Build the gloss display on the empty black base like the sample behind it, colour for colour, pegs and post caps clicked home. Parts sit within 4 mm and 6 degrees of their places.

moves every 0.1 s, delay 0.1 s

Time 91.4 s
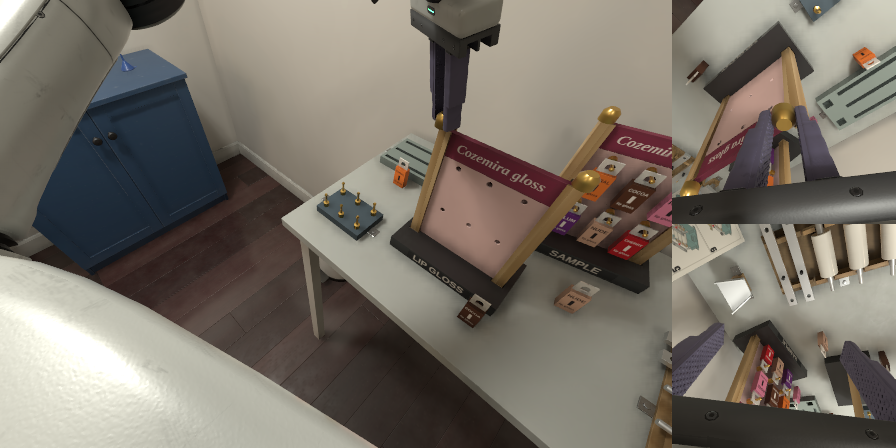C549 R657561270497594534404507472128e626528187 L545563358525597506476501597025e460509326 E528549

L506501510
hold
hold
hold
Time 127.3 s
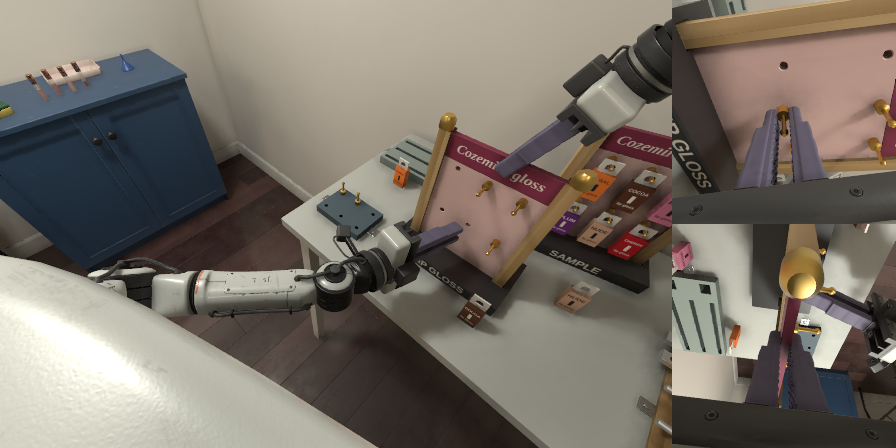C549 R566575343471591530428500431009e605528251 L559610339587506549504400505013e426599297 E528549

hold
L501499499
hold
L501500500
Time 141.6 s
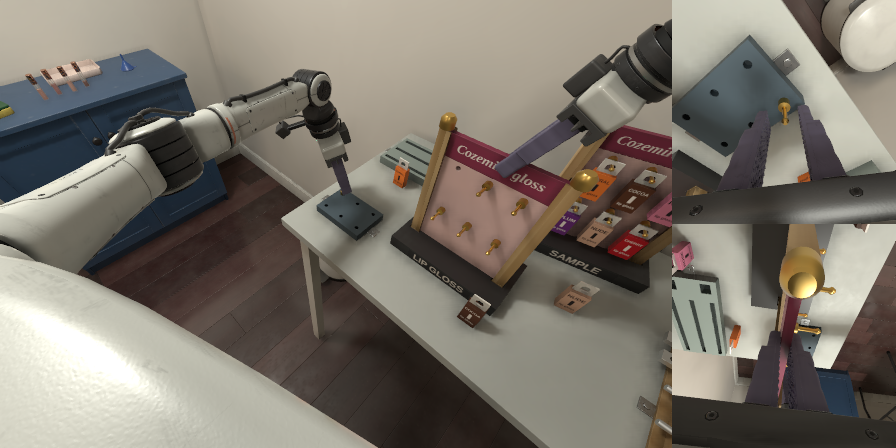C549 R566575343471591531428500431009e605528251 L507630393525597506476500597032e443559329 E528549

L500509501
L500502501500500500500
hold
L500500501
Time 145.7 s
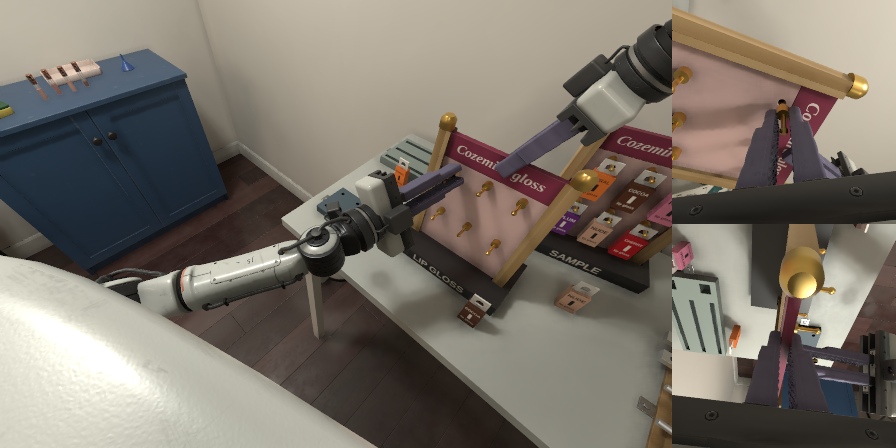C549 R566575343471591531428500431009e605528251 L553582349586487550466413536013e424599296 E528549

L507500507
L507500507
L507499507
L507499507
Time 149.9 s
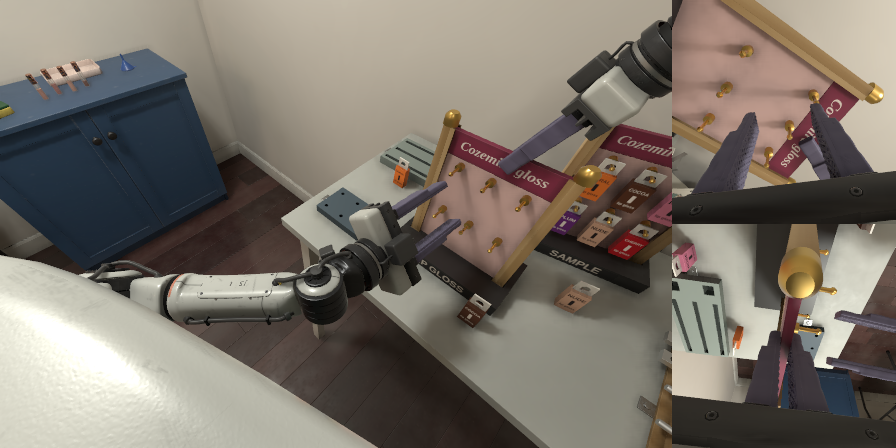C549 R568575344470591530428499431009e604528252 L548590338578502562459426554058e423598297 E528549

R496500496 L511524471472488500500
R495500495 L511524471472487500500
R497500497 L511524471473487500500e545513471
R499500499 L510524470473487499500e543508471
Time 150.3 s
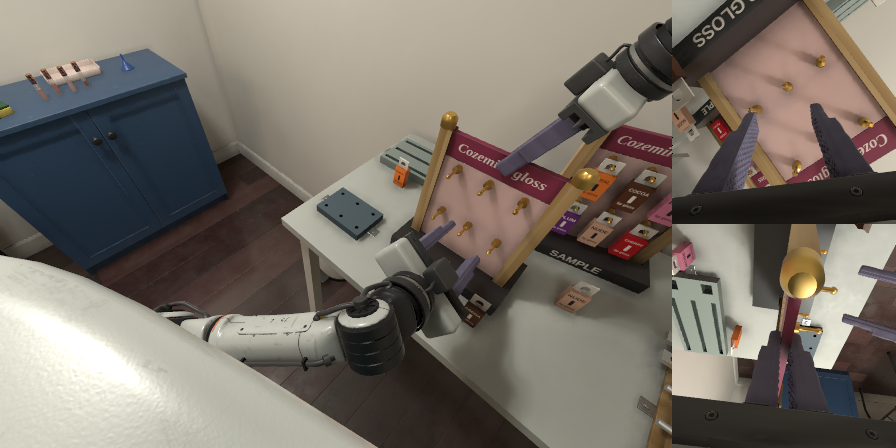C549 R567575343471591530428500431009e605528251 L554602324564535569445458572058e442608285 E528549

L510522470473487499500
L510521470473488500500
L509518474477490500500e529498485
L506513482484493500500e518496498
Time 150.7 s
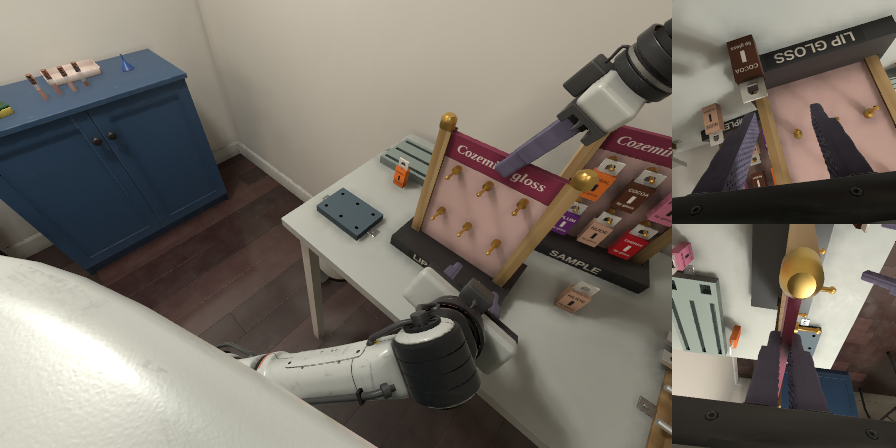C549 R566575343471591530428500431009e605528251 L557611312553558562433485572058e460611272 E528549

L503508489491496500500e510498499
L501503495496498500500
hold
hold
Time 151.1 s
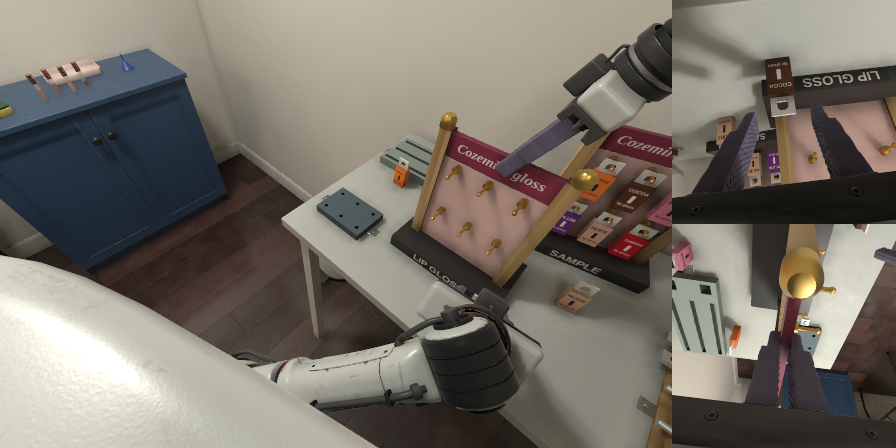C549 R566575343471591530428500431009e605528251 L560616305547571553426500567058e465609270 E528549

hold
hold
L503511503500499500500e497499505
L507523506500497500500e496500505
L508529509e495501502
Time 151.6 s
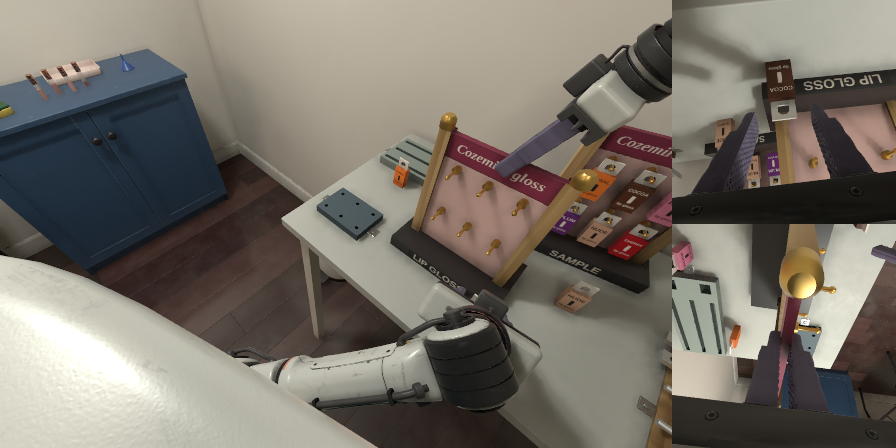C549 R566575343471591530428500431009e605528251 L561619306546571553425500566058e465609271 E528549

L508529510e494501501
L506526509e495501501
L505520506e497501501
L503511503
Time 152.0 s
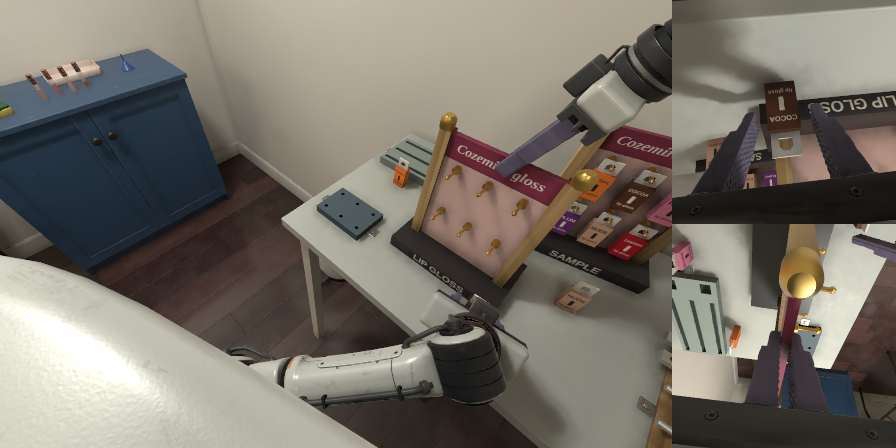C549 R566575343471591530428500431009e605528251 L564630309546571554424499565058e463610272 E528549

hold
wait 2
L500500500500500500474
hold
hold
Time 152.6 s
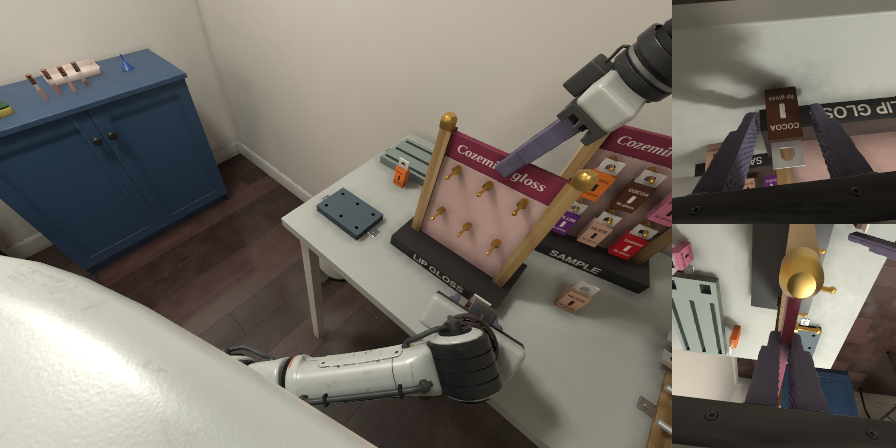C549 R566575343471591530428500431009e605528251 L564633310546571554424500565058e463610272 E528549

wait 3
L500500500500500500497
hold
hold
L500487501
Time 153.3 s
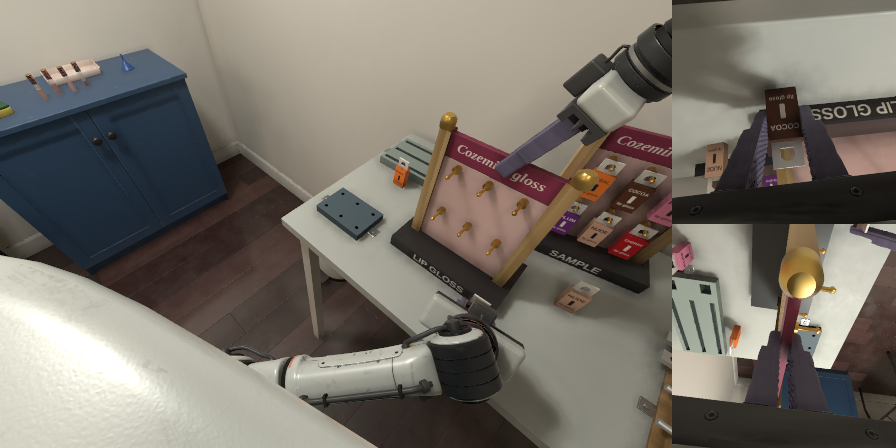C549 R566575343471591530428500431009e605528251 L564633310546571554424500565034e463610272 E528549

L499474504
L496465513500501500500
L492460523500503500500
L489456532500504500500
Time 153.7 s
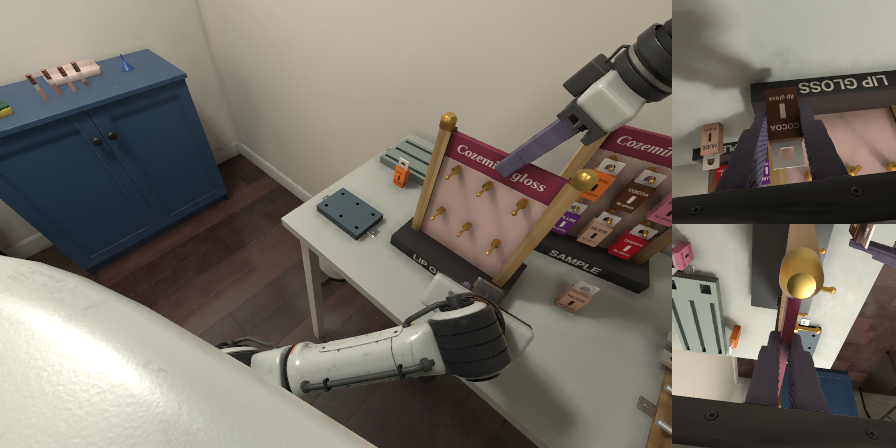C549 R566575343471591530428500431009e605528251 L563621314547571553425500566034e465608274 E528549

L488455537500504500500e505486532
L489456536500504500500
L490460532500504500500
L492470524500503500500
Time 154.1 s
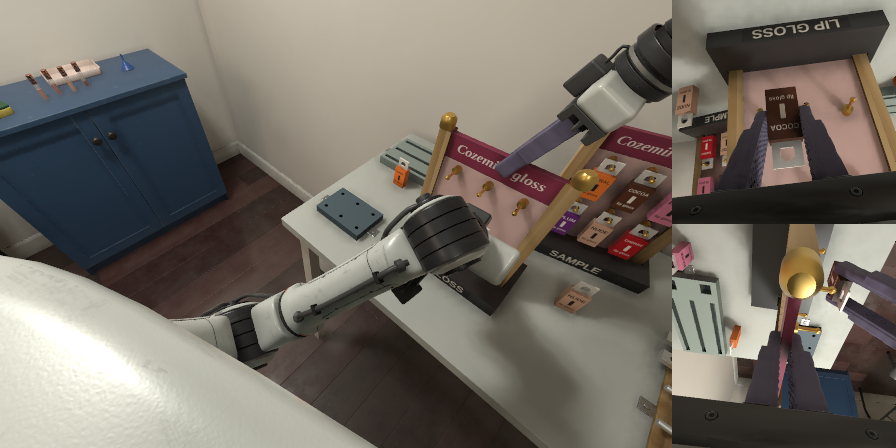C549 R566575343471591530428500431009e605528251 L558601329550571550429500571034e467603287 E528549

L494481517
L497490509
hold
hold
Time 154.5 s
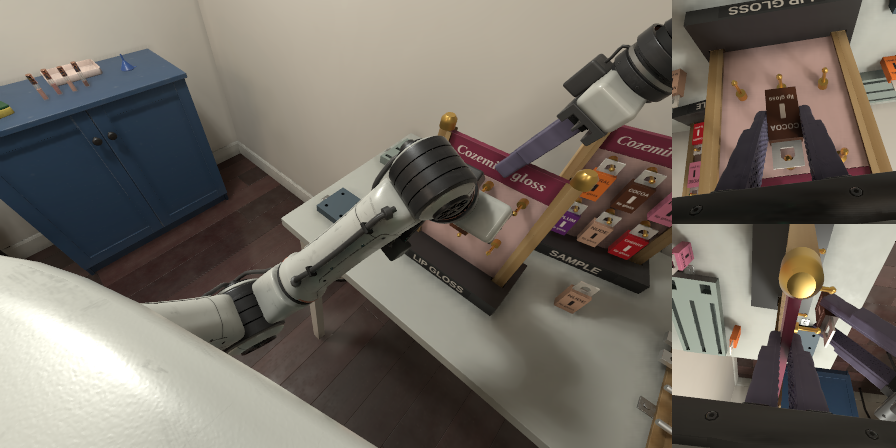C549 R566575343471591530428500431009e605528251 L556594335551571549431500572034e469599293 E528549

hold
L503500502
L506500504
L508500507
L508500508
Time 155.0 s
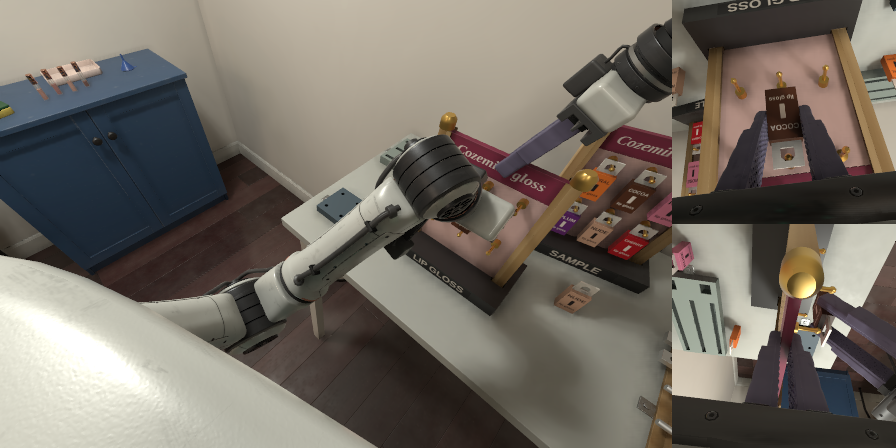C549 R566575343471591530428500431009e605528251 L557594336551571549431500572034e470598294 E528549

L508500508
L507500506
L505501504
L503503503
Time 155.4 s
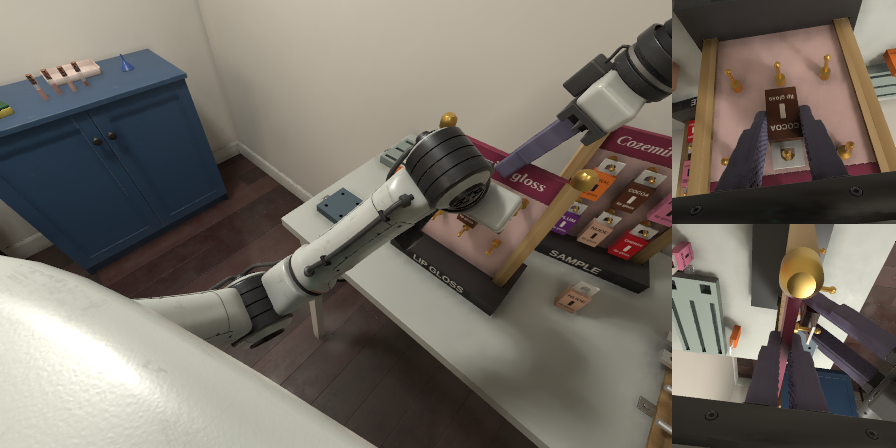C549 R566575343471591530428500431009e605528251 L561594340551571549431500572034e472597295 E528549

hold
hold
L500500500500501500500
hold
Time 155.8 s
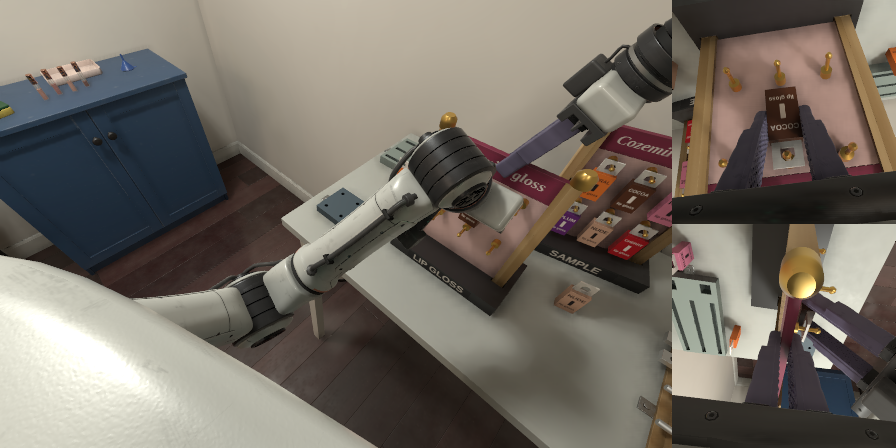C549 R566575343471591530428500431009e605528251 L562595340551571549431500572034e472596295 E528549

hold
R500500500500500500540 L500500500500500500512
R500500500500500500540
R500500500500500500540
R500500500500500500540
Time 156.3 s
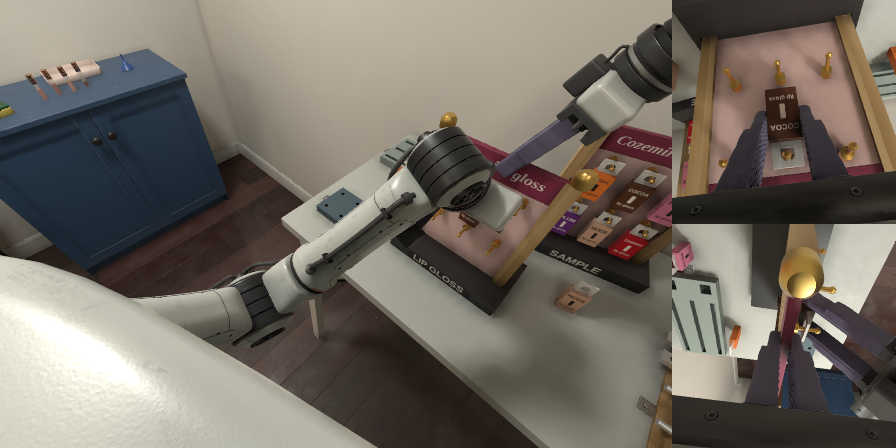C549 R566575343471591530428500431009e605528251 L562595340551571548431500573034e472596295 E528549

R500500500500500500540
R500500500500500500519
hold
hold
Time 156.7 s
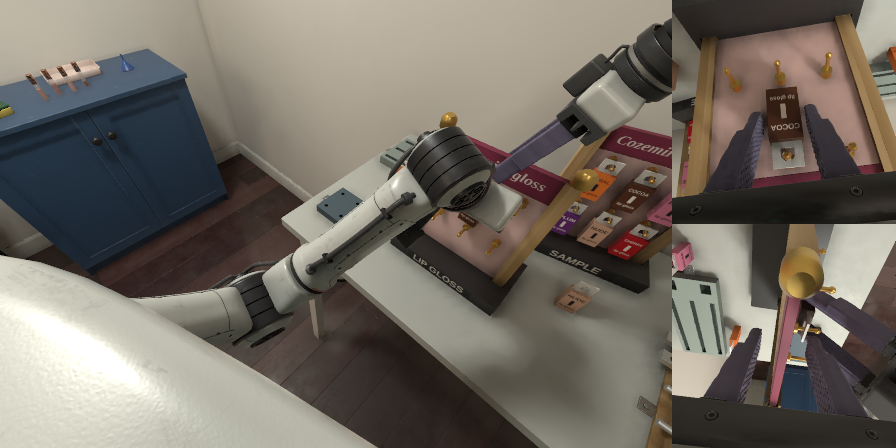C549 R566575343471591530428500431049e605528251 L562595340551571548431500573046e472596295 E528549

hold
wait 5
R500498499 L498499499
R503489496 L492494492
R508479493 L485489485
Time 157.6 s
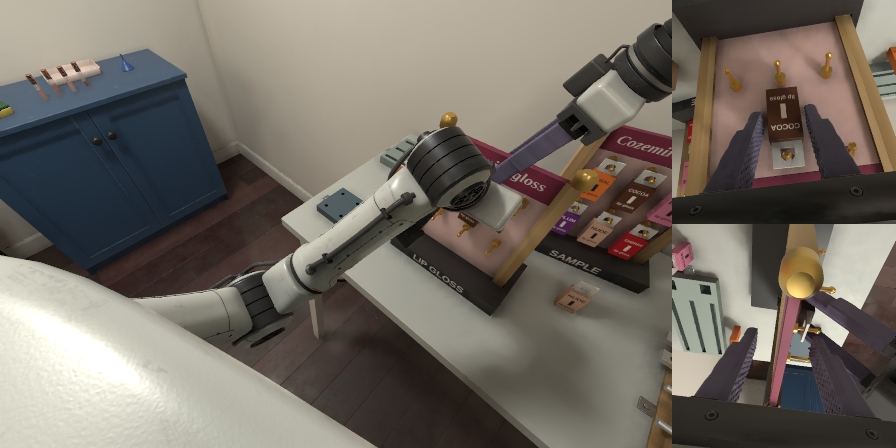C549 R566575342471591530428500431058e605528251 L562594340551571548431500573046e472596295 E528549

R514474494501502500500 L477484481
R520476498501506500500 L471482481500502501500
R531483505501512500500 L463483485499507501500
R541490511502517501500 L454484490498511502500
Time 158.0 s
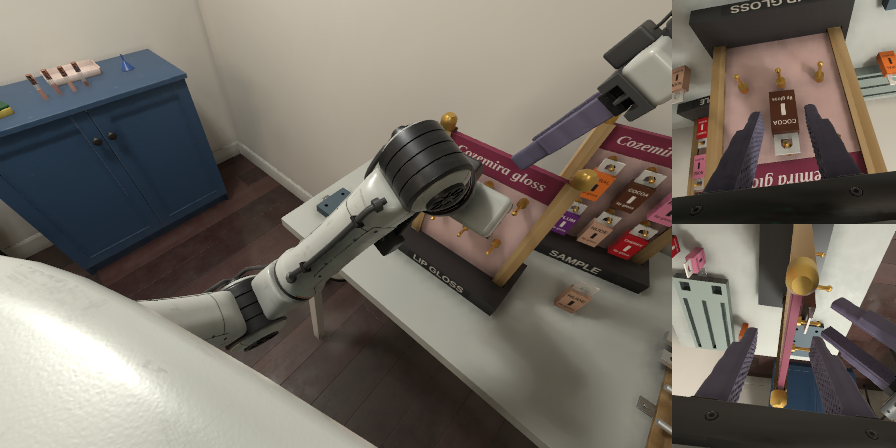C549 R572565340472590532425501434058e607524248 L552588333552571548432500574046e469598295 E528549

R545499512503521501500 L448483493498513502500e468498516
R547506508504523500500 L445483493499514502500e454490527
R543518498503522500500 L443482494498513503500e442481535
R537527491503520500500 L442482497497510504500e435472534
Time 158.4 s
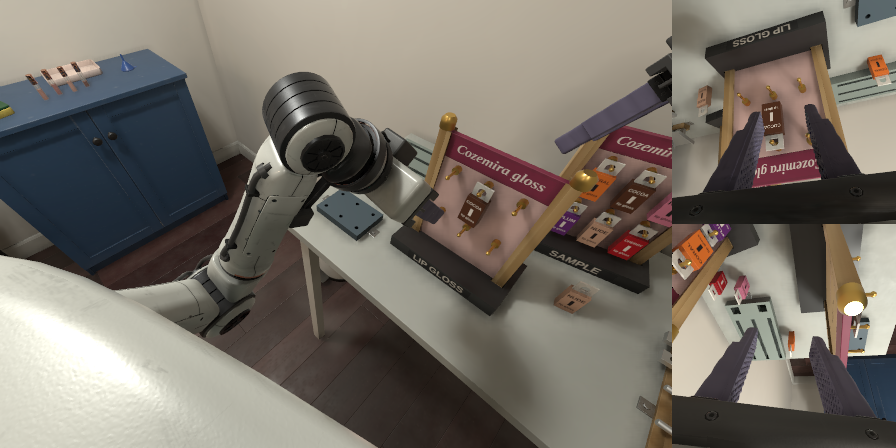C549 R592564344483589543409502459058e611524243 L530581329559572537447500585046e454597302 E528549

R528528488502516500500 L443481502497504504500e432464529
R519526487502512500500 L443481507496498505500e431458522
R515527485502511500500 L442481513494491506500e433450516
R515530482502513500500 L444481518494484507500e436444509
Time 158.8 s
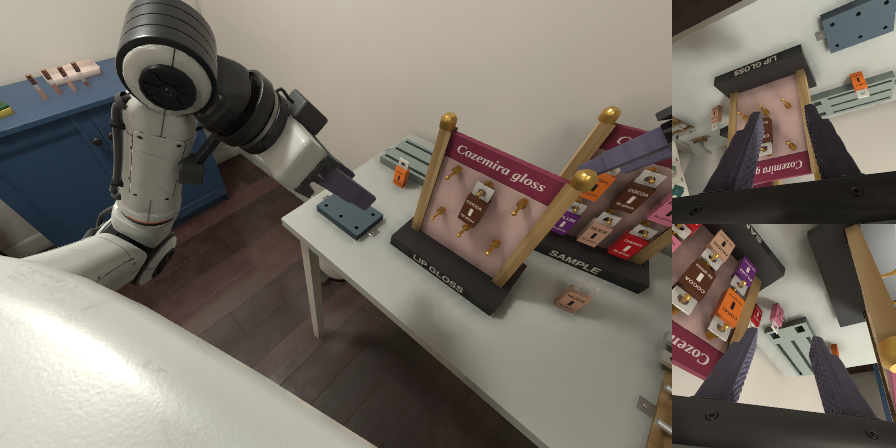C549 R604576340494587549401503484058e618529233 L505573330556577530453500588046e425583314 E528549

R516538477502517500500 L450483520494481507500e446445502
R515545471502521500500 L458486519495481506500e459451497
R510549467503524501500 L469490514496485505500e473463496
R505548466504526501500 L480493509498490503500e482475495
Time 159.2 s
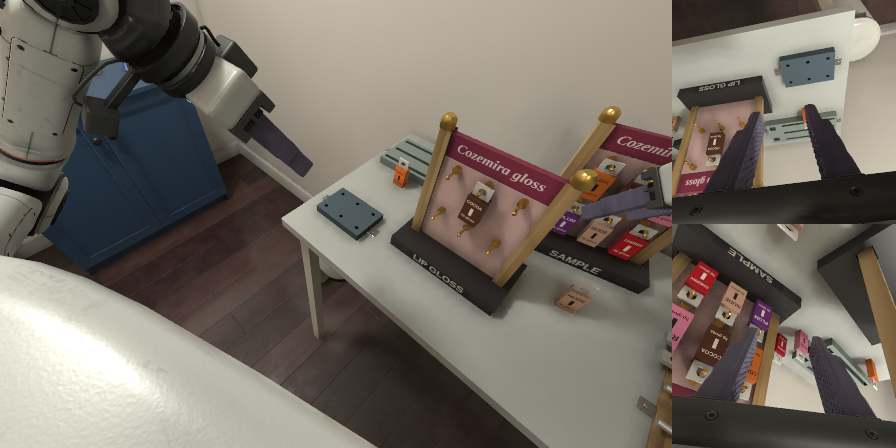C549 R611592329508585552400503509058e623535221 L483566338540585535431502573046e402560316 E528549

R502543468503525501500 L490496505499495501500
R500537471503522501500 L496499502
R499527479502517500500
R499517486501511500500
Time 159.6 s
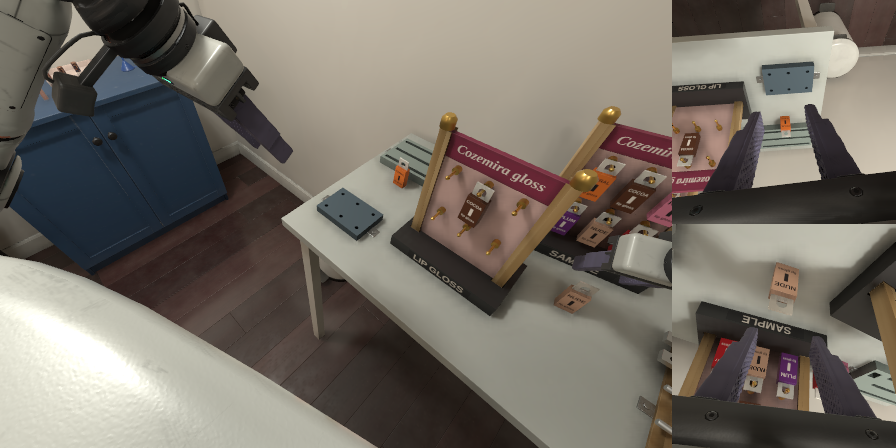C549 R612611315526582550410501544058e625543213 L478564341534587537425502566046e397553314 E528549

R500508493501506500500
R501503498500502500500
hold
hold
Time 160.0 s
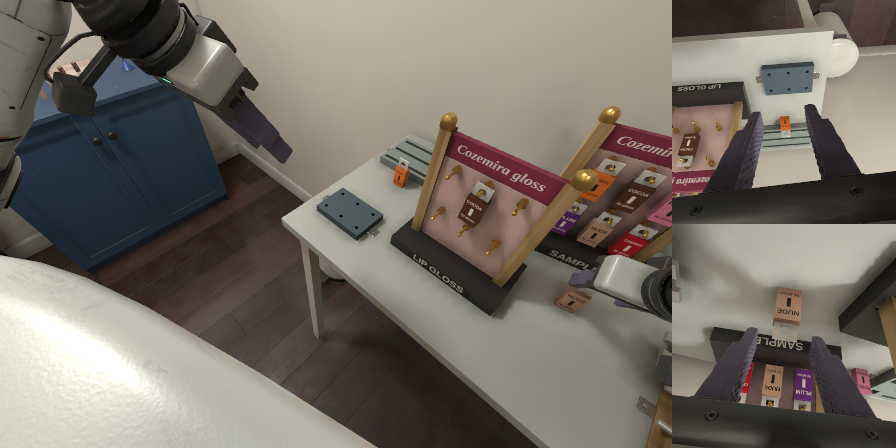C549 R612616311531582549416500554058e625546213 L478564341534586537425501566046e397553314 E528549

R500511503500501500500e499502504
R501523505500502500500e497507509
R503529507e496511510
R505530508
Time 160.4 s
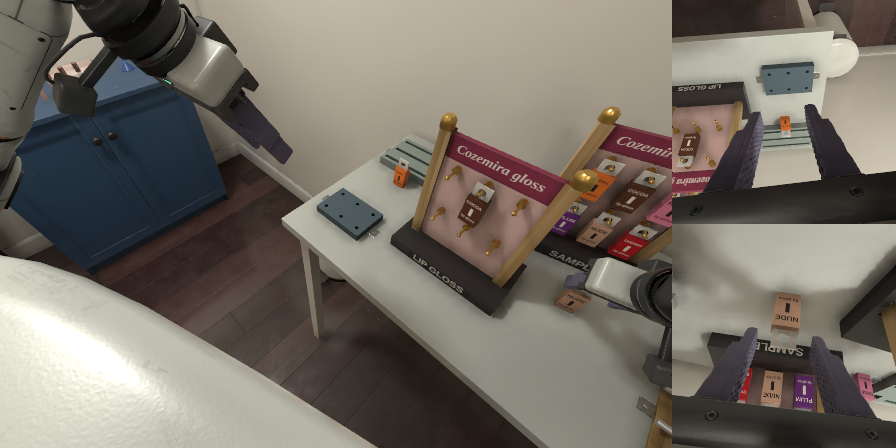C549 R612619312532582548416500555058e624547216 L478564341534586537425501566046e397554314 E528549

R505525508
R503520505
R501511503
R501503501
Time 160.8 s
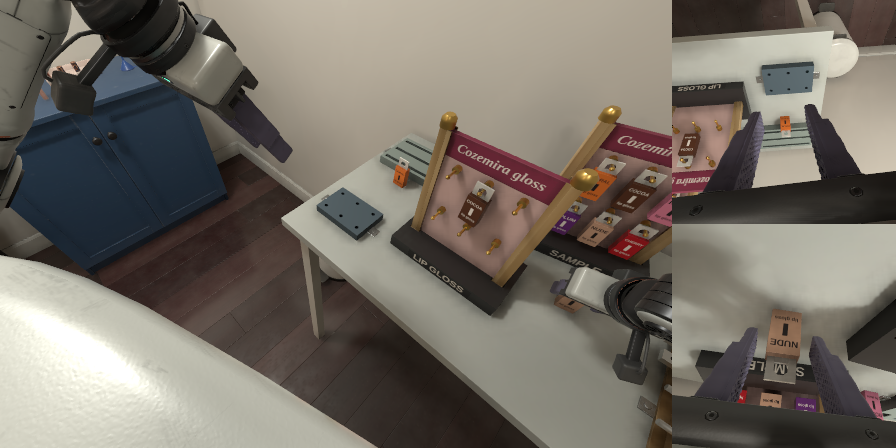C549 R614632316532582548417500555058e622552219 L478563341534586537425501566046e397553314 E528549

hold
hold
R500500500500500500474
hold
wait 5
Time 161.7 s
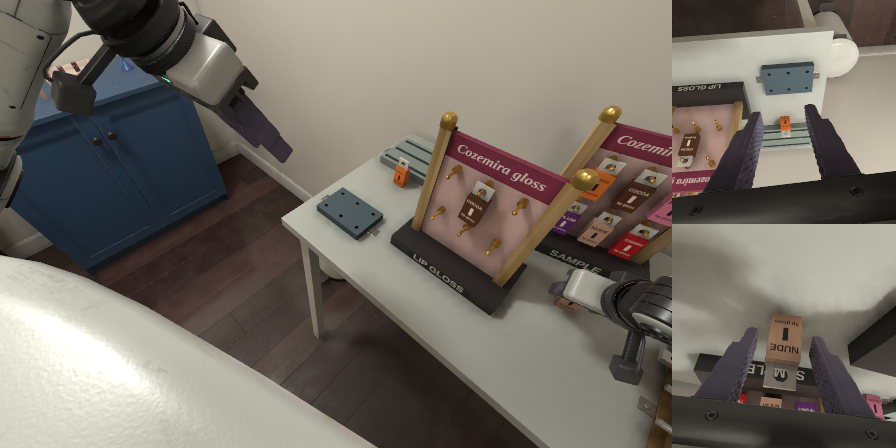C549 R614632316532582548417500555058e622553219 L478564341534586537425501566046e397553314 E528549

hold
hold
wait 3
R498489500
R495479499
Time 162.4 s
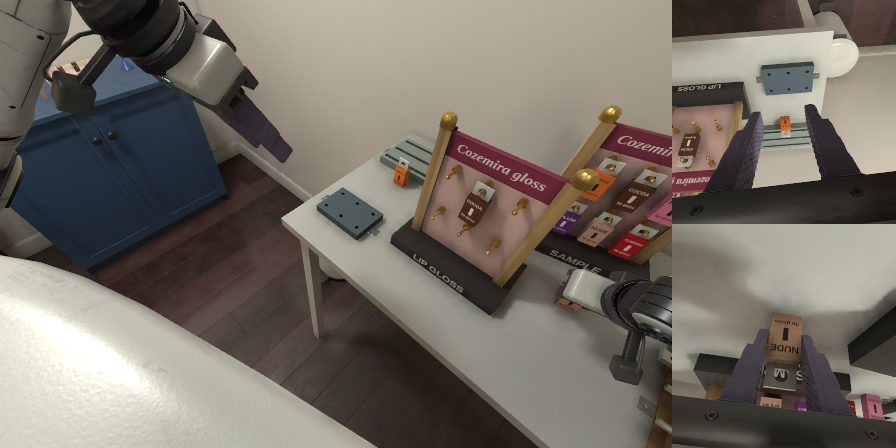C549 R614632316532582548417500555033e622553219 L478563341534586537425501566046e397553314 E528549

R486478497500501500500 L500500500
R475482496500502500500
R462485494500503500500e495496516
R451486492500504500500e492498523
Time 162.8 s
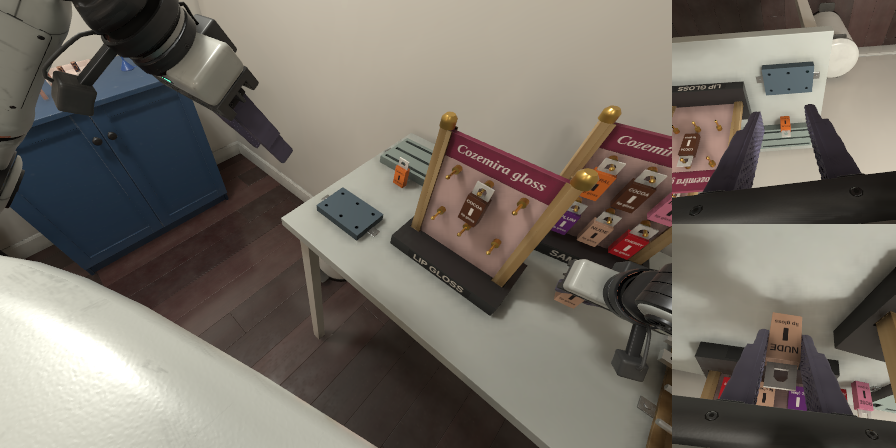C549 R608624315532582548417500556033e623550220 L478564341534586537425501566046e397553314 E528549

R445487491500504500500e487502530
R443488492499504500500
R444489499499505500500
R446493507500505500500
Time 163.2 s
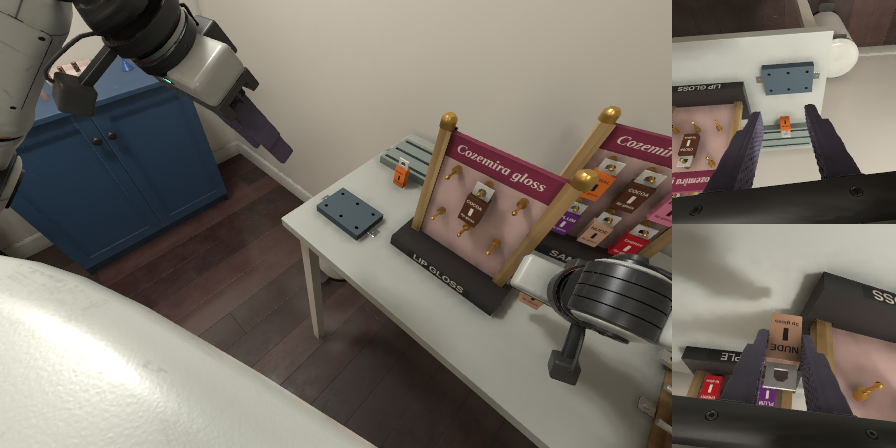C549 R585618312535582546421500561033e617551233 L478564341534586537425501566046e397553314 E528549

R452498520500506500500e462506546
R460502532500506500500e458505543
R468505540500506500500e458505536
R476508540500505501500e462505528
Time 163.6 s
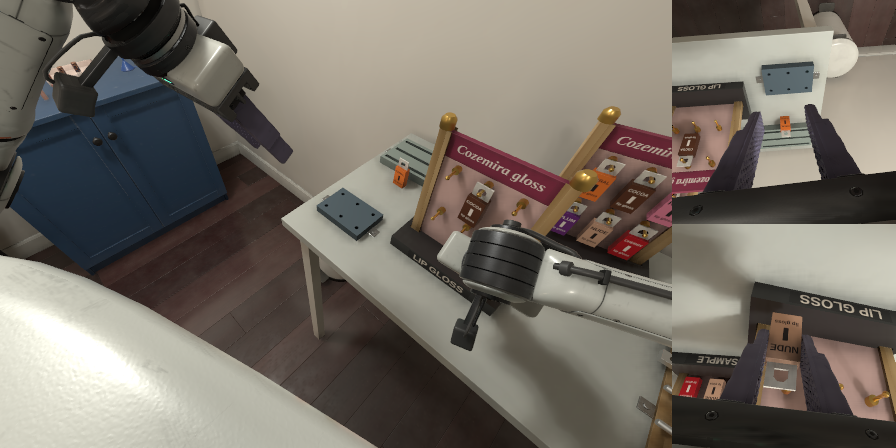C549 R564617320540582542427500568033e601554253 L478564341534586537425501566046e397553314 E528549

R485507532500503501500
R491505522501502500500
R496503511
hold
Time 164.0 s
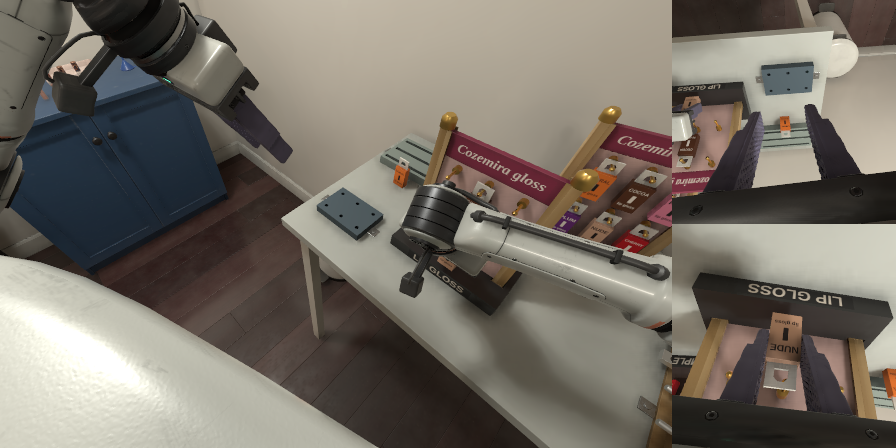C549 R556619333542582539431501573033e587556262 L478564341534586537425501566046e397553314 E528549

hold
R501500500
hold
hold
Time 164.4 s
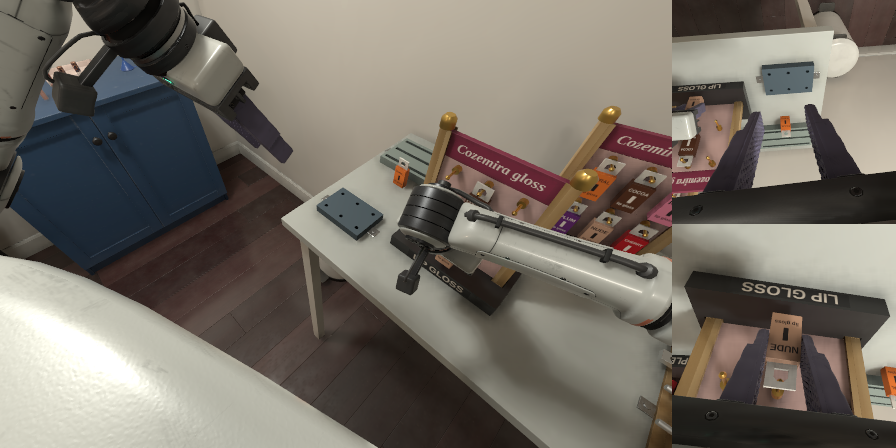C549 R556620335542582540431500573033e587556262 L478564341534586537425501566046e397553314 E528549

R502500503
R505500506
R507500508
R508500509
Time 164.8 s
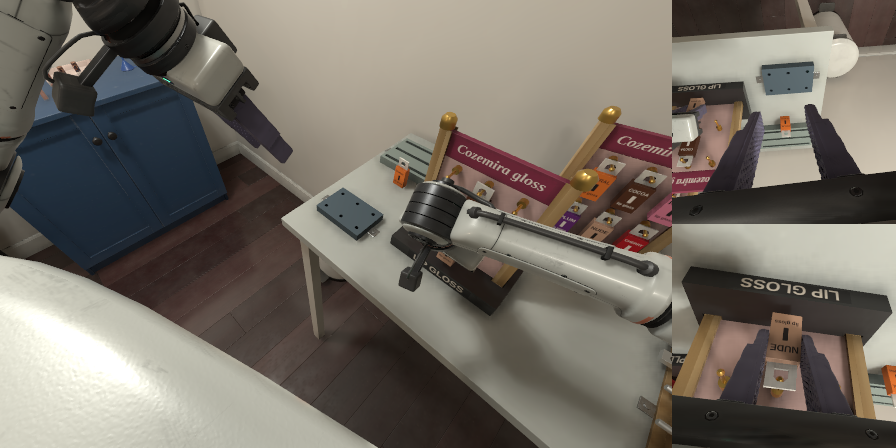C549 R557620336542582540431500573033e587556262 L478564341534586537425501566046e397553314 E528549

R508500508
R507501507
R505502505
R503502503
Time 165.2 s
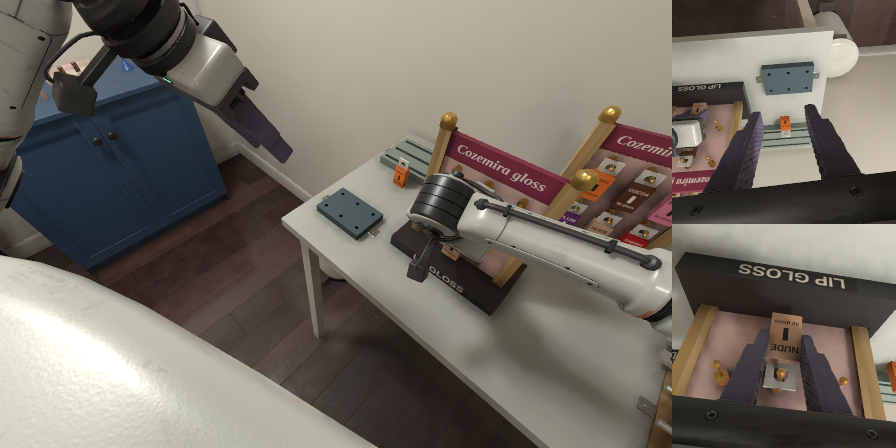C549 R561620340542582540431500573033e587556262 L478564341534586537425501566046e397553314 E528549

hold
hold
hold
R500500500500500500513 L508506508501501500512e499496500
L517514517501501499500e502499502
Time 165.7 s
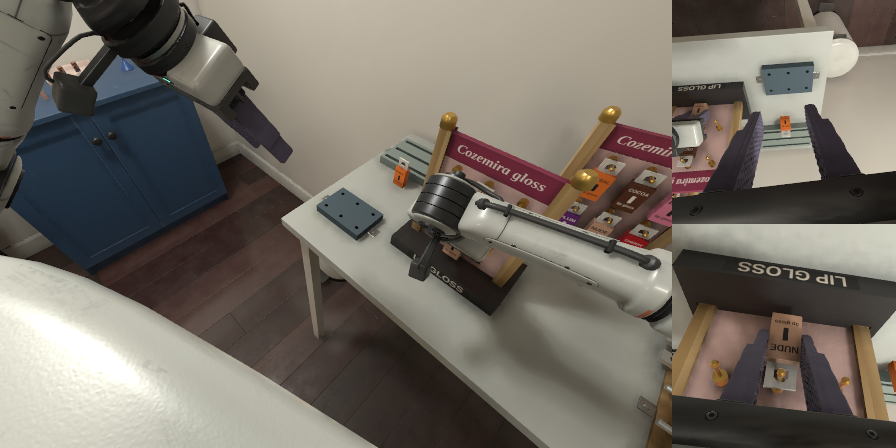C549 R561620340542582540431500573033e587556262 L478564341534586537425501566046e397553314 E528549

R500501500 L525521526502501498500
L532526532503502497500
L536529536504502497500
L537531538504502497500
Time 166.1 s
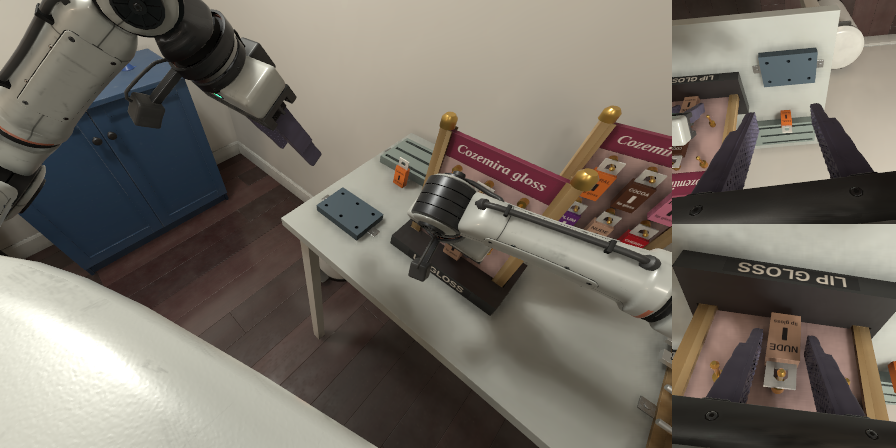C549 R561620340542582540431500573046e587556262 L488572351537585538426501568058e401557317 E528549

L537531538504503497500
R499499499 L538531538504502496500e529524504
R493493493 L538531538504502496500e530524503
R486486486 L538532538504502496500
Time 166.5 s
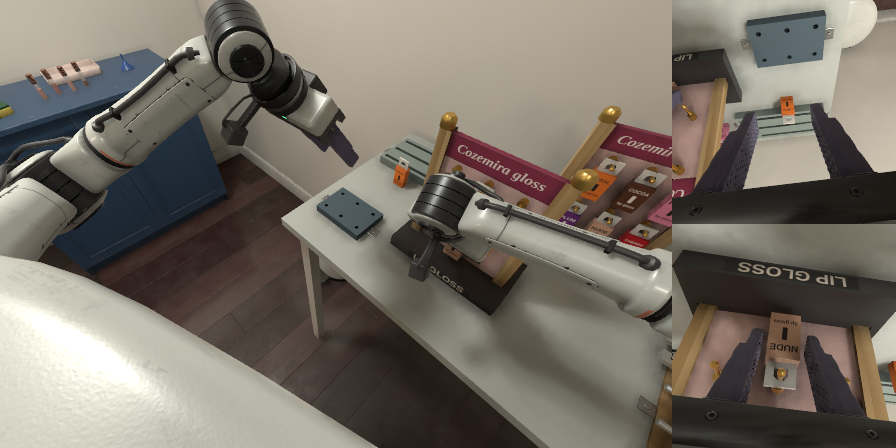C549 R561620340542582540431500573046e587556262 L502584365541582541429501570058e413567319 E528549

R485481482e502491501 L537531539504502496500
R488480480499499501500e506489499 L537531539504502497500
R501480477497497502500 L538531539505502497500
R515479473496495502500 L538530538505502496500
